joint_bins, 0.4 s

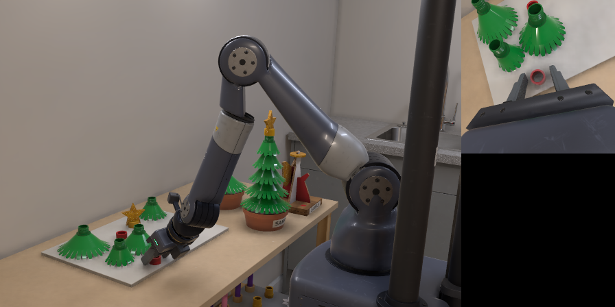R joints -26 53 107 -122 31 -24, 534 125 26, 68 -15 -72, -22 -98 0, 48. Torso joints 566. Base. Camera -239 1067 588, 50 -83 -24, -85 -52 3

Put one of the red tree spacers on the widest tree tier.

128 128 128 128 128 128 19 128 128 128 128
